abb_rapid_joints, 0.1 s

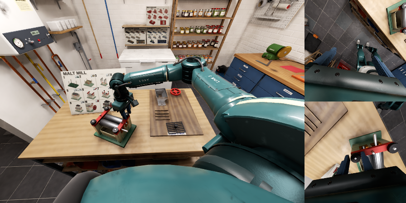R joints 86 30 -98 91 -93 80 -153, 485 -117 136, 0 0 -100, -57 83 0, 34. L joints 126 71 -93 129 119 -106 62, 298 271 368, 0 0 -100, 0 -100 0, 110. Torso joints 501. Base. Head -32 43. Camera 100 -44 574, 62 -39 -68, -53 -85 0
T_ROB_R: MoveAbsJ [86.4,30.1,-97.9,91.2,-93.2,80.4,-152.9], vmax, fine, tool0;
T_ROB_R: g_MoveTo 34.3;
T_ROB_L: MoveAbsJ [125.9,70.9,-93.5,129.0,119.1,-105.8,62.0], vmax, fine, tool0;
T_ROB_L: g_MoveTo 110.0;
Set_torso [500.5];
Set_base [0.0,0.0,0.0];
Set_head [-31.9,42.9];

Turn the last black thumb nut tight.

T_ROB_R: MoveAbsJ [86.4,30.0,-97.9,91.1,-93.2,80.5,-152.7], vmax, fine, tool0;
T_ROB_R: g_MoveTo 1.9;
Set_base [0.0,-0.1,0.0];
Set_head [-31.7,42.9];
